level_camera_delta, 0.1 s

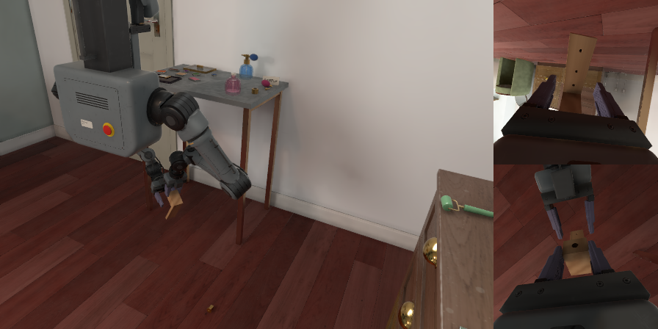R -295 884 1385, -21 94 28, 81 0 59, 47. L -321 966 1421, 52 46 -72, 81 0 59, 72. Base. Camera 1245, 3 46 89, 100 -6 0

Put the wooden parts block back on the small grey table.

R500499499500500500490 L509508485499501501500 B500500500
